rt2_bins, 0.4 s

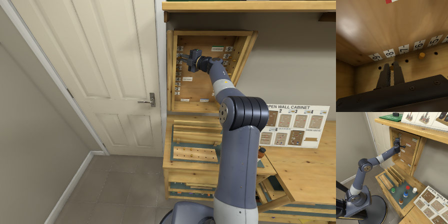R 757 284 1370, 56 83 0, 1 -1 -100, 10. Base. Camera 24 176 1563, 73 20 -65, 26 -97 0

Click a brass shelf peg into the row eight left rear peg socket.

0 140 137 128 128 128 127 254 128 128 128
